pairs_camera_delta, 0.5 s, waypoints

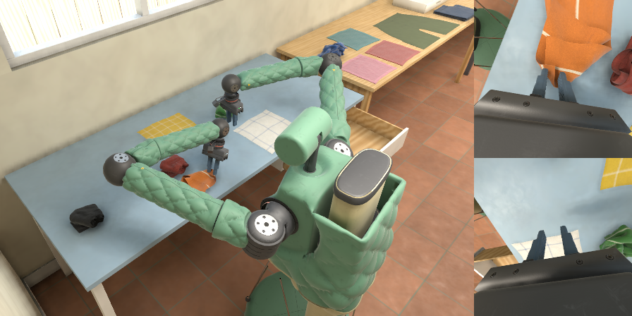R -24 -176 1855, 1 75 66, -70 -47 54, 30. L -114 59 1754, -18 91 37, -86 -33 39, 22. Base. Camera 2031, -1 -75 -66

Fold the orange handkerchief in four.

R: position x=-1 y=+11 z=-10 rotation rx=+0.2 ry=-1.1 rz=-1.4 | L: position x=+2 y=-32 z=-22 rotation rx=+3.2 ry=+1.5 rz=-1.6
